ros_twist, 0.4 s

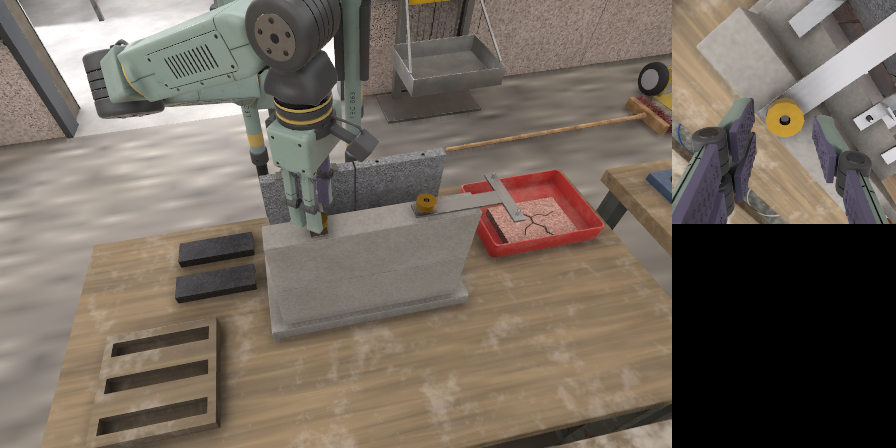R 647 116 309, -1 0 -100, -92 38 1, 41. Base. Camera 1032 190 711, -66 -8 -75, -8 100 -4

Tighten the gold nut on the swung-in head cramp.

twist: {linear: {x: -0.001, y: 0.001, z: 0.000}, angular: {x: -0.01, y: -0.01, z: 1.91}}
gripper: {position: 0.041}
cmd_vel: {linear: {x: 0.000, y: 0.000}, angular: {z: 0.000}}
